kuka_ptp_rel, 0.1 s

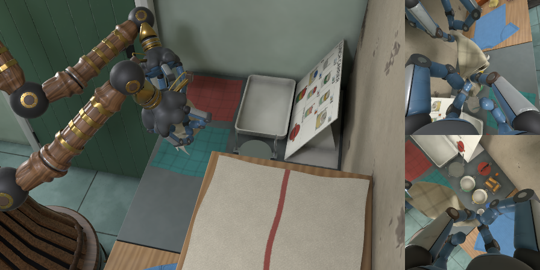R joints 5 36 -33 95 19 -98 127, 799 12 1210, 41 20 -89, 1 -98 -22, 0, tips 0 -2 173, 34 0 132, 1 15 179, -34 0 132. L joints -45 41 83 105 16 -113 3, 730 154 1181, 43 -70 -57, -85 -52 -1, 0, tips 0 6 176, 34 0 132, -1 -12 178, -34 0 132. Torso joints 621. Base. Camera 999 -806 2155, -13 65 -75, 99 13 -6

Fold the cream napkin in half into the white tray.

R: PTP_REL {A1 0.27, A2 -0.14, A3 -0.07, A4 -0.33, A5 0.58, A6 0.29, A7 -1.18}
L: PTP_REL {A1 2.11, A2 -2.16, A3 -4.57, A4 0.04, A5 1.95, A6 -0.63, A7 2.85}
L: GRIP(0.6)
